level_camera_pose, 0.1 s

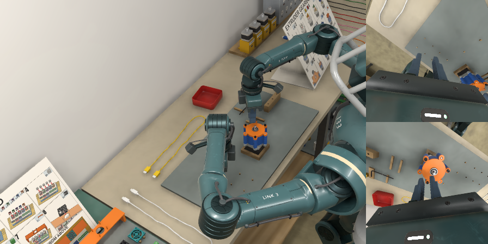R 132 1040 1129, 0 100 0, 5 0 -100, 15. L 11 1049 893, 0 100 0, 12 0 99, 29. Base. Camera 1193, -7 68 73, 99 10 0
R533760532500600500505500400015 L503762473500600500512500599029 B500500500

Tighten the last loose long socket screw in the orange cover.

R535760532500600500552500415015
